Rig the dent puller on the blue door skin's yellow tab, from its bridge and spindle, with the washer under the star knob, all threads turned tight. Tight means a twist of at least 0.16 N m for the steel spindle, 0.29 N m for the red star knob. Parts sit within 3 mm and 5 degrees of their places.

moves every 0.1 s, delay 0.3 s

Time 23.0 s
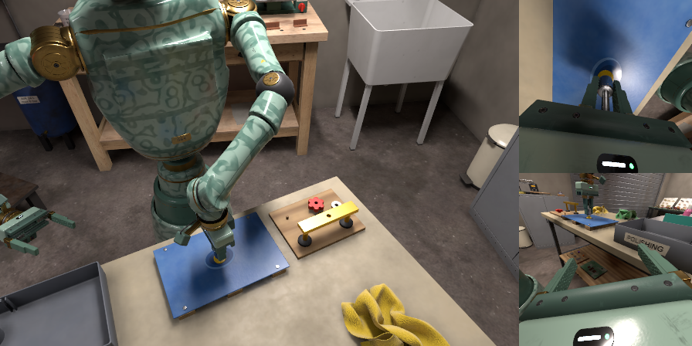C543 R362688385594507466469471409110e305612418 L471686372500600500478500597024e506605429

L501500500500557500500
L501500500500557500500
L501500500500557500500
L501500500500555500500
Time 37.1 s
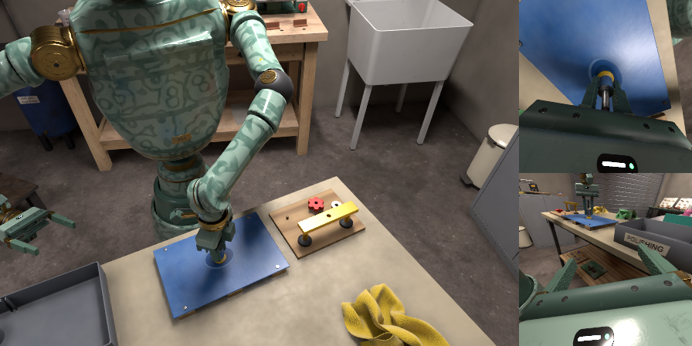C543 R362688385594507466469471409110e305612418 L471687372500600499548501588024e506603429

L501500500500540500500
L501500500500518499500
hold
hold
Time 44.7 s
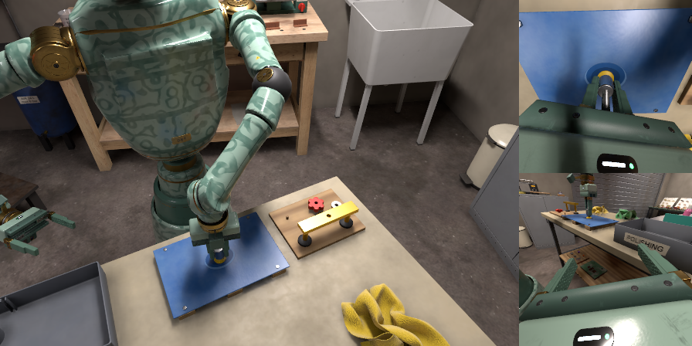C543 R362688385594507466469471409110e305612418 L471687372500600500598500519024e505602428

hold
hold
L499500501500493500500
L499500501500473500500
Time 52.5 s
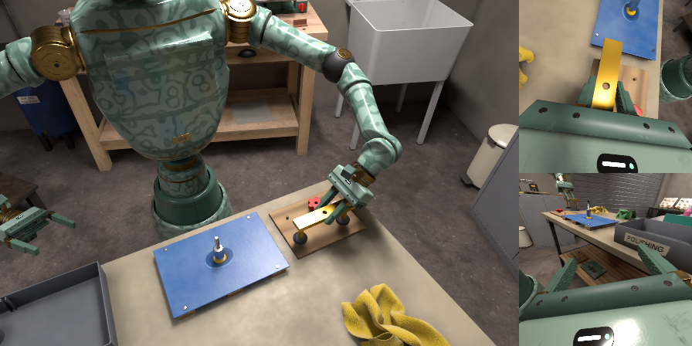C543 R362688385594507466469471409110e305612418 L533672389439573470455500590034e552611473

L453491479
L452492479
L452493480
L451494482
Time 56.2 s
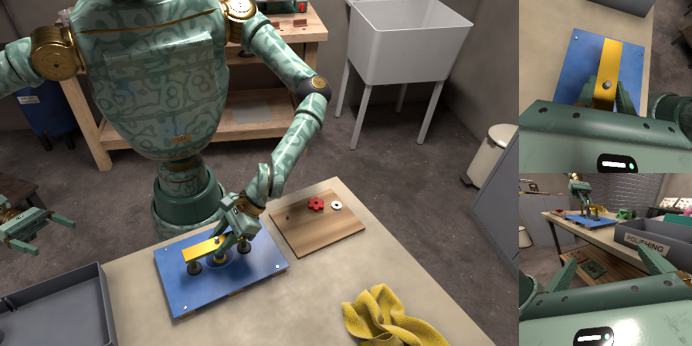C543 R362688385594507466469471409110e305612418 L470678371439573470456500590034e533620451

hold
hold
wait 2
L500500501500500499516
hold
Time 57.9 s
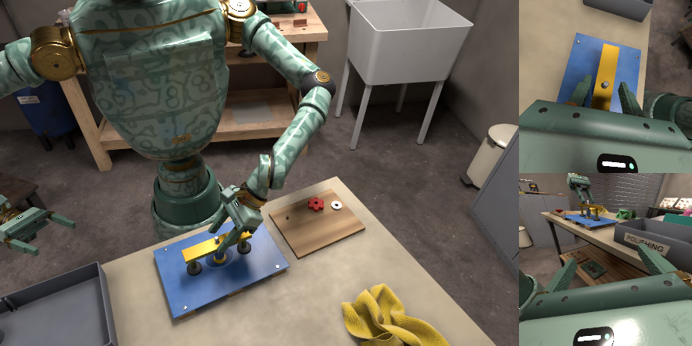C543 R362688385594507466469471409110e305612418 L474671373441574467451501587050e541615457

L549503525500482501500
L549505525500482500500
L549506525500482500500
L548508525500482501500
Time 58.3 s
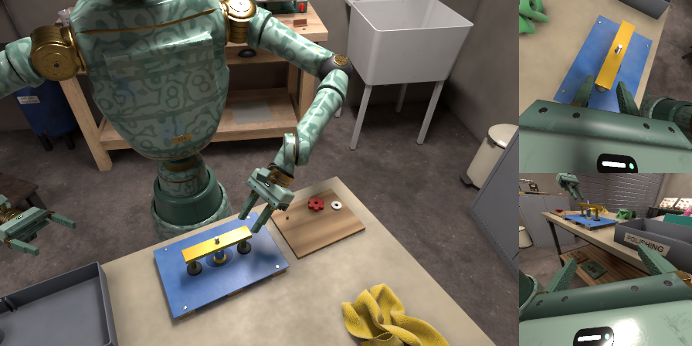C543 R362688385594507466469471409110e305612418 L495670384450573453432501574042e552613476

L548508525499481501500
L549508525499481500500
L549509525500482500500
L550511525500482501500
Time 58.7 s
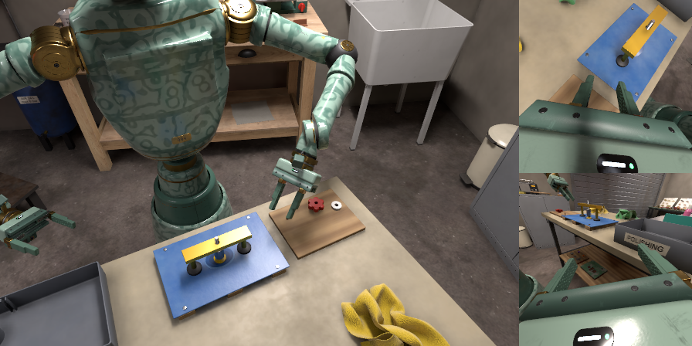C543 R362688385594507466469471409110e305612418 L515673395464572441415501553042e557611495

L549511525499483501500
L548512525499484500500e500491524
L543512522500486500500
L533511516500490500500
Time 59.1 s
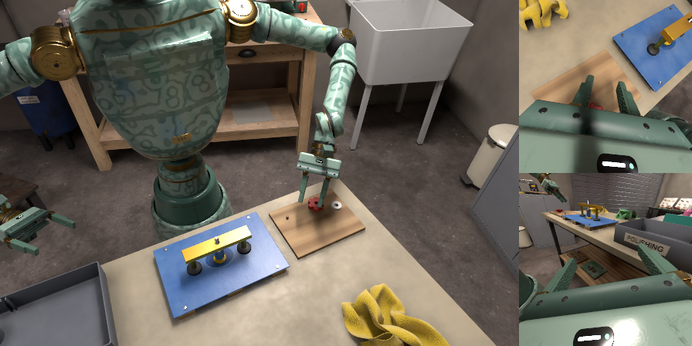C543 R362688385594507466469471409110e305612418 L536677405480571433404500528042e558608509

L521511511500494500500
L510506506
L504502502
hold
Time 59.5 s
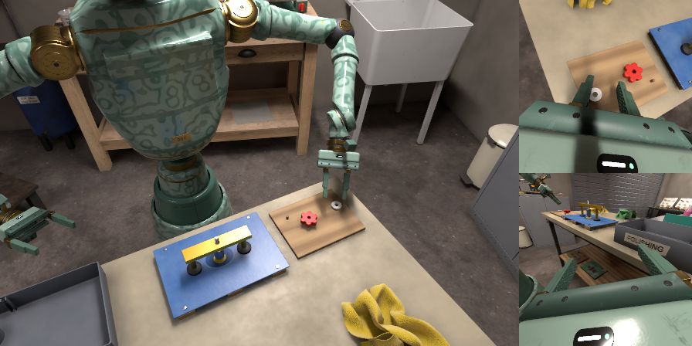C543 R362688385594507466469471409110e305612418 L552682414492571430401500511042e558606515

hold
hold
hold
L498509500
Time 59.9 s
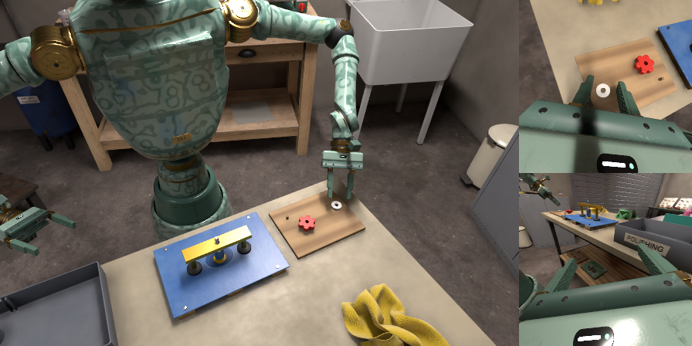C543 R362688385594507466469471409110e305612418 L554683415493571430401500510042e558606515

L498518500500499499500
L499521501
L500518501
L500511501
hold
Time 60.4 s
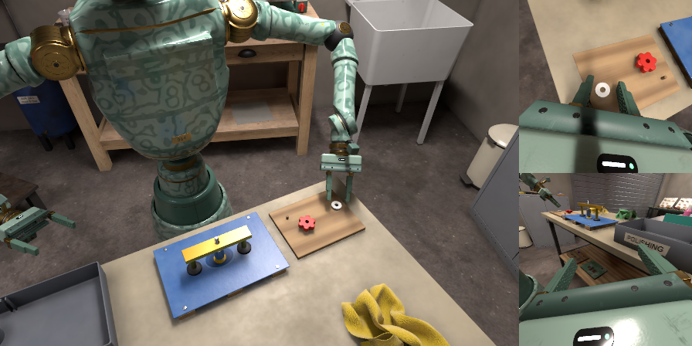C543 R362688385594507466469471409110e305612418 L553689415494571430400500509042e557610514

hold
L500499500500500500460
L500499500499500500460
L500500500499500500471
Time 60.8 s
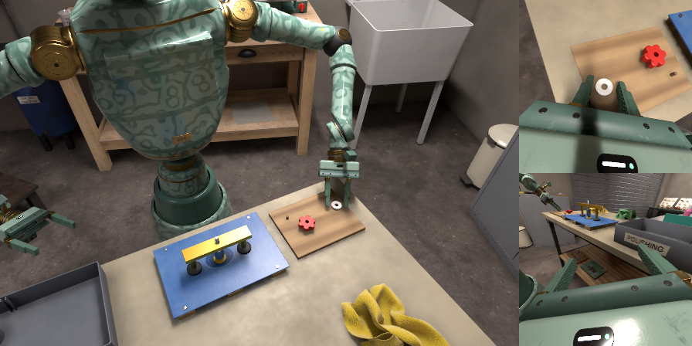C543 R362688385594507466469471409110e305612418 L553692415494571430400501509042e557611513

L500500500500500500500
hold
hold
hold
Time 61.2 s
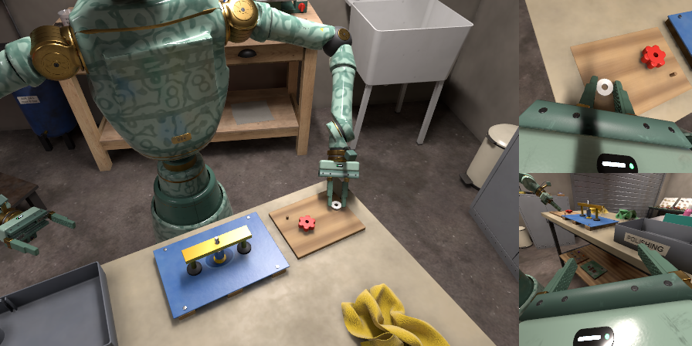C543 R362688385594507466469471409110e305612418 L553692415494570429400501509029e557611513

L499488500
L496476498500501500500
L485466492500503500500
L473463486500505500500
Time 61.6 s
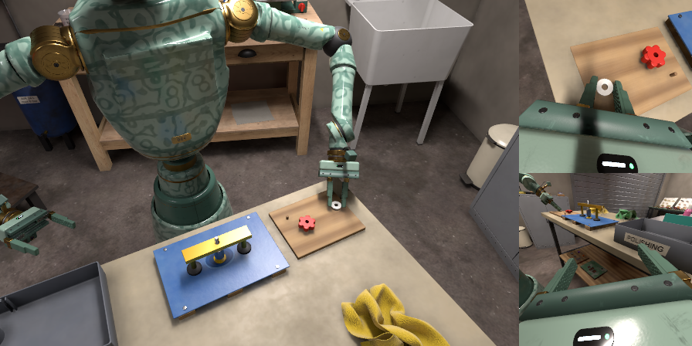C543 R362688385594507466469471409110e305612418 L553690415494570429400501509029e557611513

L463466481500505500500
L456471478500505500500e502501483
L453476475500506500500
L452480474500506500500
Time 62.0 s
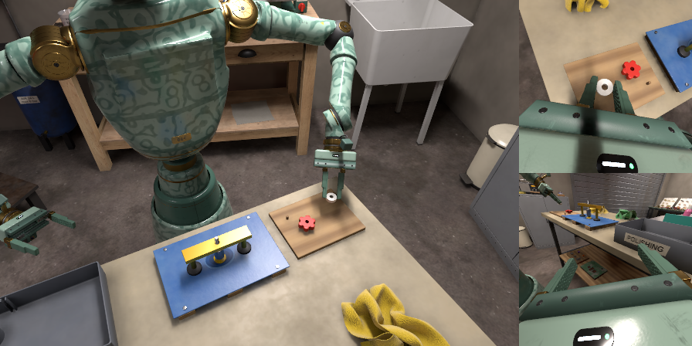C543 R362688385594507466469471409110e305612418 L543676409490571430401501515029e558608513

L451484475500506500500
L450486474500506500500
L449489474500507500500
L449490474500507500500e490510457
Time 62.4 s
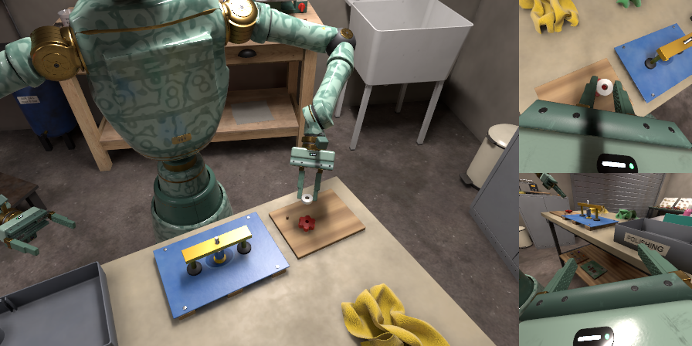C543 R362688385594507466469471409110e305612418 L523667398485571431403501523029e558611502

L449491474500506500500e487508455
L449493474500506500500e483509455
L449495474500506500500e479510455
L450497475499505500500e477508457
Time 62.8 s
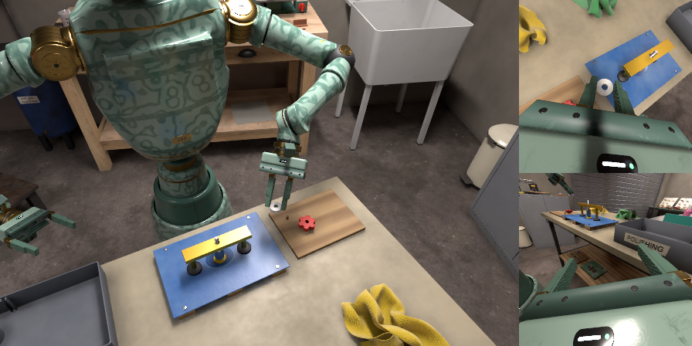C543 R362688385594507466469471409110e305612418 L502663387478571433405501532029e554616483

L452499475499504500500
L456502478500504500500
L467506484500503500500
L480508491500502500500
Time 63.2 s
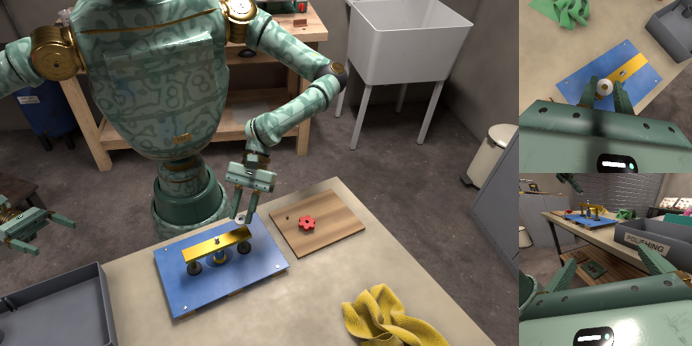C543 R362688385594507466469471409110e305612418 L481662375473571434408501539029e544620465

L492506496
hold
hold
hold
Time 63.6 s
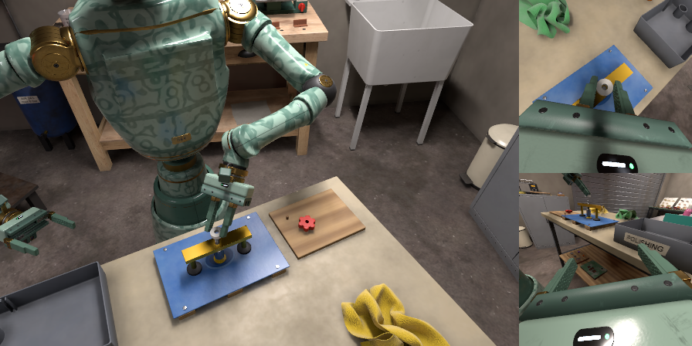C543 R362688385594507466469471409110e305612418 L471665370471571436409501542029e537622457

hold
hold
L501500501
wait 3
L500501500
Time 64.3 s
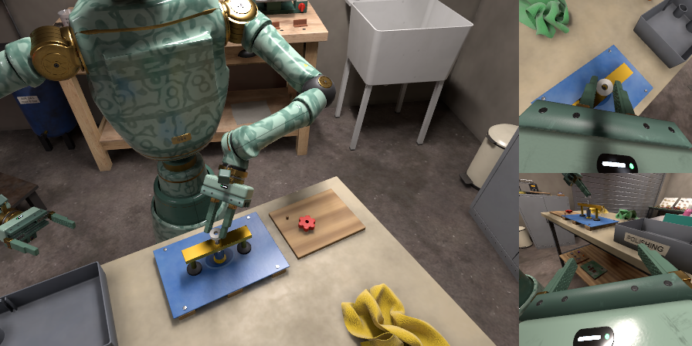C543 R362688385594507466469471409110e305612418 L471665370471571436409501542029e537623457

L499503500
L499505500499500501500
L499505500
L500504500
L500505501
L500505501
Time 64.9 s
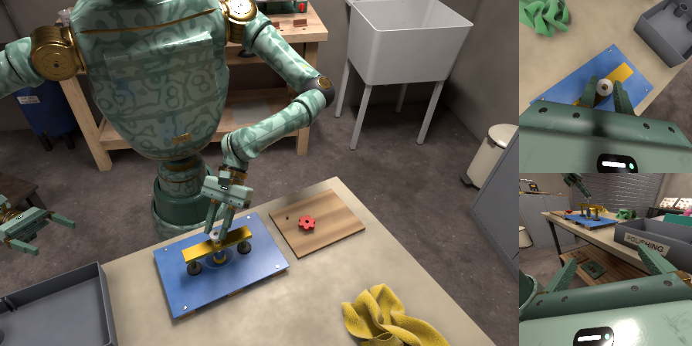C543 R362688385594507466469471409110e305612418 L471667370470570435409501542029e537624458

L500505500
L500505500
L500505501
L500504501
